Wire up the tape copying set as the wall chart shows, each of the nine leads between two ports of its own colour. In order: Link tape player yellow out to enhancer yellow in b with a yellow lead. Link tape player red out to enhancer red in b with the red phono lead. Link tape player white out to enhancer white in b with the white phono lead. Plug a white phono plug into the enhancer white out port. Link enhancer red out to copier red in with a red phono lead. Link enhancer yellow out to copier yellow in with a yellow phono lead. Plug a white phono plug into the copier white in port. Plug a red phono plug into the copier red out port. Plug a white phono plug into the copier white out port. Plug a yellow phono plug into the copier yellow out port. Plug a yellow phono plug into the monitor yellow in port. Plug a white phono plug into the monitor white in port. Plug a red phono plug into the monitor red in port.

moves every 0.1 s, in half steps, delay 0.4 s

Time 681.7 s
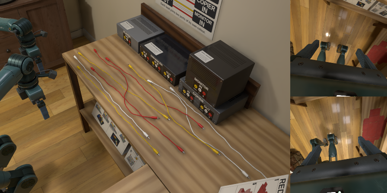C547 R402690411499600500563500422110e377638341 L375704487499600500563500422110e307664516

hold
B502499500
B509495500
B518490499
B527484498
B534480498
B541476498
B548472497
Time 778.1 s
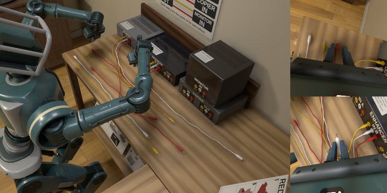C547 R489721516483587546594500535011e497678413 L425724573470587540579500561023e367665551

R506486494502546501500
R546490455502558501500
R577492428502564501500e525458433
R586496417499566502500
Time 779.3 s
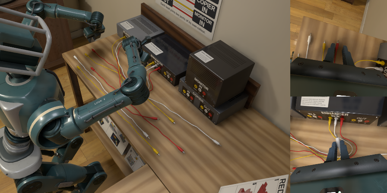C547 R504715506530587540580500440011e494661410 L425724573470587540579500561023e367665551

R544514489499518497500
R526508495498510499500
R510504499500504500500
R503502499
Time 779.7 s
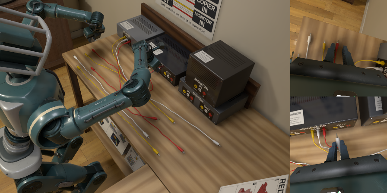C547 R519720502538587532564501423011e495663408 L425724573470587540579500561023e367665551

hold
hold
hold
R501510503
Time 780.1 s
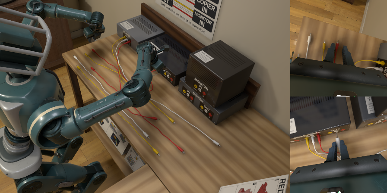C547 R524721501541586529558500419011e495665409 L425724573470587540579500561023e367665551

R500522507500502500500
R503540511
R503552514e499520521
R506556513
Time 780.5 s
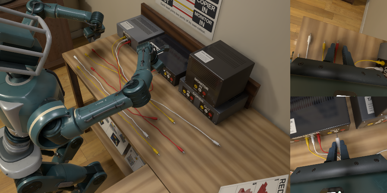C547 R524721500541586530558500419011e495665409 L425724573470587540579500561023e367665551

R506546513
R505532508
R504518505
hold
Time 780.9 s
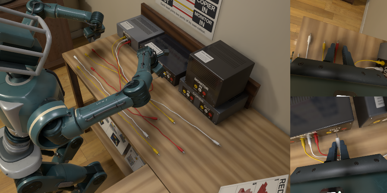C547 R525730503541586529558500418011e495668412 L425724573470587540579500561023e367665551

hold
R500500500498500499500
hold
hold
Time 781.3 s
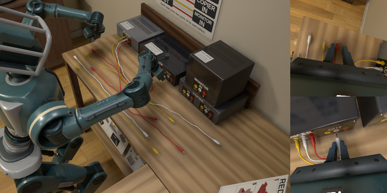C547 R526736505541586529557500418011e495672415 L425724573470587540579500561023e367665551

hold
R505502503503500499500
R510504506504500498500
R515506507
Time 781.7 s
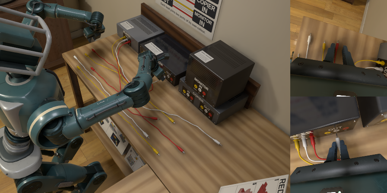C547 R526736505542586529558499418011e495672415 L425724573470587540579500561023e367665551

R515506507501500498500
R514504508
R516500512
R521498515
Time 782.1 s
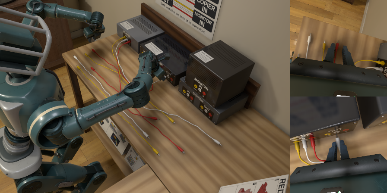C547 R527737505542586530557500418011e495673415 L425724573470587540579500561023e367665551

R524498515
R522498514
hold
hold
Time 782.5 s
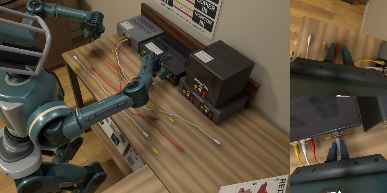C547 R530738507542585530558500418011e495675417 L425724573470587540579500561023e367664551

R505498503502500497500
R498500499500500500500
R497500498
hold
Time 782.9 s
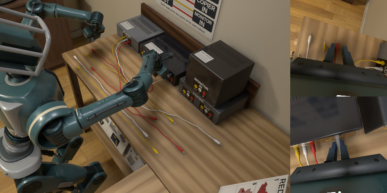C547 R531738508541586529558500418011e494676419 L424724572470587540579499561023e367665551

hold
R498500499500500500510
R498500499500500500509
hold
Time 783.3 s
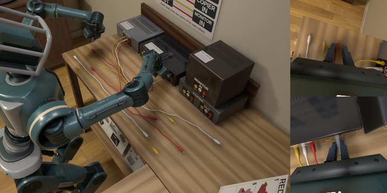C547 R531738508541586529557500418011e494675419 L425724573470587540579500561023e367665551

hold
R498498499
R497492498e498488499 L499500502
R494482494500502500500 L495502504
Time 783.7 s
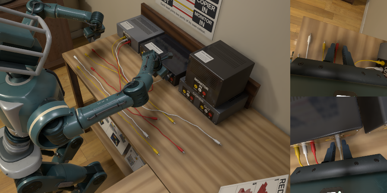C547 R531738508542586529558500418020e494676419 L425724573470587540579500561023e367665551

R484468481500508500500 L490504508
R472458464501514503500 L487506511500498500500
R462460439501524503500 L480508514
R456470419499536502503e505452447 L475512518500498500500
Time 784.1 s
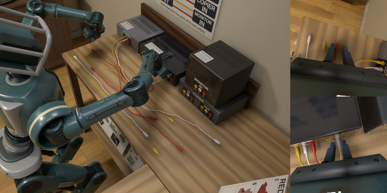C547 R530737507542586529557500418020e494675418 L425724573470587540579500561023e367665551

R450480401498544499500e501452444 L472514523500498500500
R446486392499546502500e501460444 L468514525500496500500
R447490388499548502500e500468442 L468514525
R448492389499548502500e499474448 L468514525500498500500
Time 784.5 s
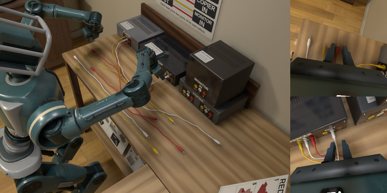C547 R524729498544586524546501411021e495668412 L421725575469587539578500562023e365665551

R453500401499544502500e498482457 L470514522500496500500
R459510414499540502500 L474512519
R471524440497530501500 L481510516
R484532465497520501500 L485508512
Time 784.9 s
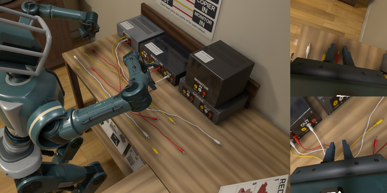C547 R513725475550586508514501401023e496659400 L415728580468587539577500564023e359667553

R494528487 L490506508
R498518496499504502500
L497500501
L500500500500498500500
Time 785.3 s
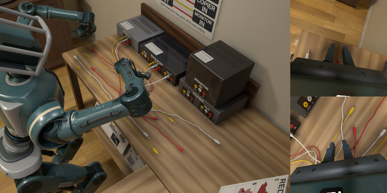C547 R506728460550586495489501401023e496657392 L410731584468587538576500565023e355669553

L500500500
hold
hold
B500495497
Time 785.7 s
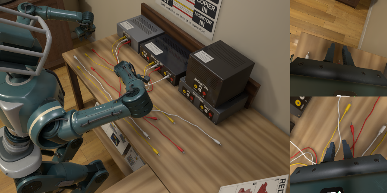C547 R506731458549587493486500401023e496658393 L408731585468587538576500565023e353670553

B500487492
B500478488
B500474486
B500475486
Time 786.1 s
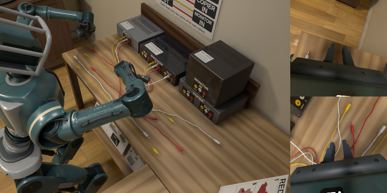C547 R506731458549587493486500401023e496658393 L409731585467587538576500565023e353670553

B501481489
B501489494
hold
hold
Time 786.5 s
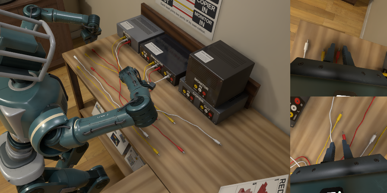C547 R512731447549587492483500402023e500658383 L420731577469587539578500563023e362670548

hold
hold
hold
R499518502 L499518502
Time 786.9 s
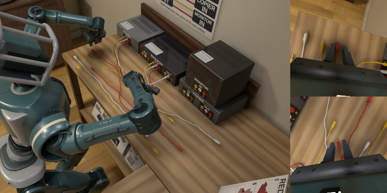C547 R515731441549587491481500402023e503658376 L425731573469587539579500562023e368670544

R500538504500498500500 L498538504
R499556506 L500556504
R499558506 L501558503
R500548504 L500546500
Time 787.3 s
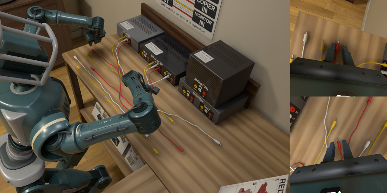C547 R515731442549587491481500402023e503658377 L425732573470587539579500562023e368670544

R500530500 L500528500
R498514499 L500512500
R500504500
hold
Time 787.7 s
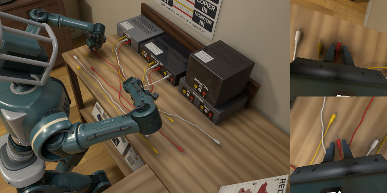C547 R515743443549587491482500402023e504664380 L425743574469587539579500562023e369674545

R500504500499500502477 L500504500500500500477
hold
hold
hold
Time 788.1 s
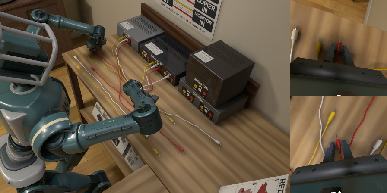C547 R515745443549587491482500402023e505666381 L424745574469587540579500562023e370675545

L503504504
hold
hold
hold
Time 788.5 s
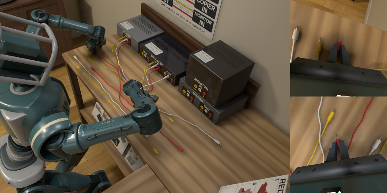C547 R515745442549587491482500402011e505666381 L424745573469586540579500562011e370675545

R500500500 L499494497
R496494498e496490498 L498480492500502500500
R493486496 L492456485500504500500
R490476497 L492440477500506500500
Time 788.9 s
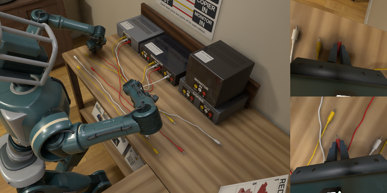C547 R515745443549587491482500402011e505666381 L424745573469587539579500562011e370675545

R487468495 L501432469501510498500
R485462494500498500500 L517432459501516498500e495468493
R483458493498496499500 L546440445501526498500
R485456494500496500500 L572452434503536499500
